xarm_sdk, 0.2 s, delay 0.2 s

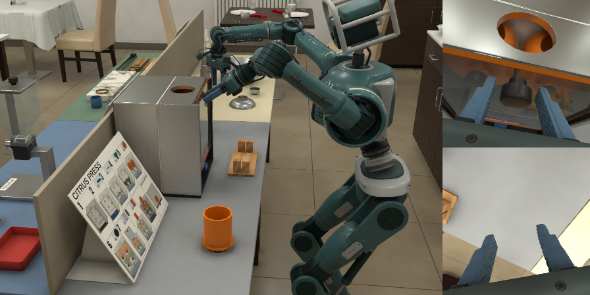R 539 -388 999, 0 -2 -100, 70 -72 1, 51. L 522 -2 1080, 83 -1 -56, -1 -100 1, 51. Base. Camera 251 1732 1685, 12 -90 -41, -99 -13 -1
right.set_servo_cartesian([539.1, -388.4, 999.3, 179.2, 0.6, 44.1])
right.set_gripper_position(395)
left.set_servo_cartesian([522.1, -1.7, 1080.4, 179.4, -55.8, 0.0])
left.set_gripper_position(395)
base.move(0.0, 0.0, 0.0)

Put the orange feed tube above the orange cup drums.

right.set_servo_cartesian([539.2, -388.3, 999.1, 179.2, 0.7, 44.1])
left.set_servo_cartesian([516.1, -1.5, 1083.5, 179.4, -55.7, 0.0])
left.set_gripper_position(433)
base.move(0.1, -0.2, 0.0)
